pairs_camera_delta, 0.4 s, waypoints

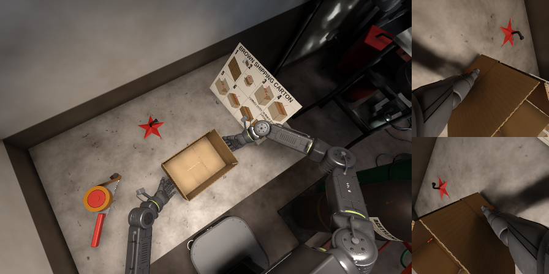R 68 53 957, -81 55 -22, -23 5 97, 25, tips 46 87 63, 23 120 82, 3 129 85, -15 120 83, -34 103 72. L -119 182 891, 79 -54 29, 30 -8 -95, 26, tips 47 -87 63, 22 -121 81, 4 -130 84, -15 -122 82, -34 -103 72. Base. Camera 1821, 8 -34 -94

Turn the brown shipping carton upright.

R: position x=-1 y=-9 z=+19 rotation rx=-7.4 ry=+3.7 rz=-2.0 grip=-15 thumb thumb_x=-1 thumb_y=+0 thumb_z=+0 index index_x=-1 index_y=+1 index_z=-1 middle middle_x=+0 middle_y=-9 middle_z=+9 ring ring_x=+0 ring_y=+0 ring_z=+0 little little_x=+1 little_y=+0 little_z=+0 | L: position x=-11 y=-4 z=+18 rotation rx=-7.5 ry=+4.5 rz=-2.0 grip=-6 thumb thumb_x=+1 thumb_y=+0 thumb_z=+0 index index_x=+0 index_y=+1 index_z=+0 middle middle_x=+0 middle_y=+12 middle_z=+12 ring ring_x=+0 ring_y=+0 ring_z=+0 little little_x=+1 little_y=+0 little_z=+0 | base forward=+0 left=+0 turn_left=+0.0
